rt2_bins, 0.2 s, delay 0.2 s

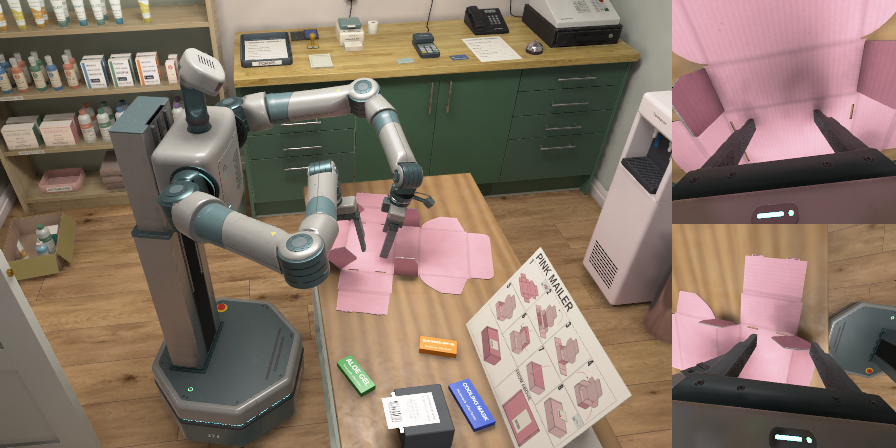R 478 -127 93, 22 0 -97, -97 0 -22, 99. L 591 3 17, -20 1 -98, -1 -100 0, 108. Base. Camera 622 -1347 1192, -11 77 -63, 99 13 -1

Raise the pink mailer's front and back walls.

0 142 128 127 128 128 128 60 128 128 128 128 128 128 37 128 128 128
